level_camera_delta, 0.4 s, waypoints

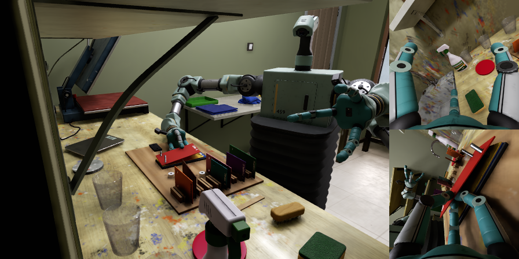R -55 399 935, 28 10 -95, 6 99 12, 0, tips 0 -9 147, 5 4 146, -6 4 146. L 278 158 513, -88 8 -47, -45 16 88, 142, tips 0 82 147, 71 -41 147, -71 -41 147. Base. Camera 445, 0 32 95, 100 1 0

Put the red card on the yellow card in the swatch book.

R503501501512500506505t500496500i503502500m498502500 L500500500500500500500 B500500500
